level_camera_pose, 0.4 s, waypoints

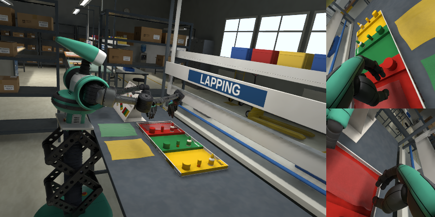R 122 517 1644, 11 99 8, -33 -4 94, 23, tips 15 28 124, 23 66 125, 6 66 125, -10 40 66, -21 39 59. L -47 522 1578, 6 100 4, -56 0 83, 27, tips 15 -26 124, 24 -68 125, 6 -68 125, -10 -40 66, -21 -39 59. Base. Camera 1491, 3 27 96, 99 -11 0
R531629661511599508467496594023t500500500i500500500m500500500r500500500l500500500 L488631645506600504444500583027t500500500i500500500m500500500r500500500l500500500 B500500500

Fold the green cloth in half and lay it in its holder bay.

Ri500501500l499500500 Lm500499500 B485504497
